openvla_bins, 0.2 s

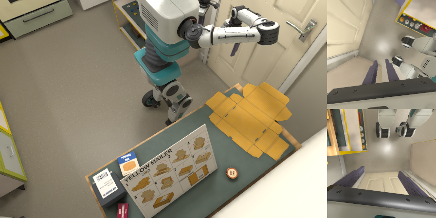R 402 -396 1422, 1 45 89, -38 -83 42, 128. L 254 -561 1540, 3 48 87, -43 80 -43, 30. Base. Camera 1961, -3 -49 -87

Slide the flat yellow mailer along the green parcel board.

128 128 128 128 128 128 255 128 128 128 128 128 128 59 169 128 128
